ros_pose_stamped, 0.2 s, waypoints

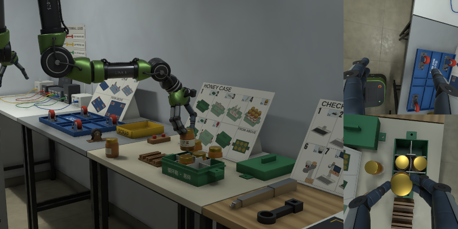R 488 -432 155, 3 -34 -94, -99 -14 2, 37, tips 0 -27 144, 12 27 146, -12 28 147. L 302 691 249, 17 17 -97, 99 -2 17, 126, tips 0 75 145, 12 -74 147, -12 -74 147. Base. Camera -557 -1558 507, 64 74 -19, 76 -65 0
right_pose: {position: {x: 0.4878, y: -0.4319, z: 0.1551}, orientation: {x: 0.743, y: -0.646, z: 0.124, w: 0.123}}
right_gripper: {position: 0.0373}
right_thumb: {thumb_x: 0.0000, thumb_y: -0.0271, thumb_z: 0.1445}
right_index: {index_x: 0.0115, index_y: 0.0270, index_z: 0.1464}
right_middle: {middle_x: -0.0115, middle_y: 0.0276, middle_z: 0.1466}
left_pose: {position: {x: 0.3017, y: 0.6907, z: 0.2486}, orientation: {x: -0.704, y: -0.700, z: -0.121, w: 0.001}}
left_gripper: {position: 0.1261}
left_thumb: {thumb_x: 0.0000, thumb_y: 0.0752, thumb_z: 0.1454}
left_index: {index_x: 0.0115, index_y: -0.0741, index_z: 0.1465}
left_middle: {middle_x: -0.0115, middle_y: -0.0741, middle_z: 0.1465}
base: {forward: 0.0000, left: 0.0000, turn_left: 0.000}

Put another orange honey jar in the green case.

right_pose: {position: {x: 0.4880, y: -0.4316, z: 0.1537}, orientation: {x: 0.743, y: -0.646, z: 0.122, w: 0.124}}
right_gripper: {position: 0.0223}
right_thumb: {thumb_x: 0.0000, thumb_y: 0.0034, thumb_z: 0.1315}
right_index: {index_x: 0.0115, index_y: 0.0024, index_z: 0.1378}
right_middle: {middle_x: -0.0115, middle_y: 0.0007, middle_z: 0.1366}
left_pose: {position: {x: 0.3013, y: 0.6907, z: 0.2487}, orientation: {x: -0.704, y: -0.700, z: -0.122, w: 0.001}}
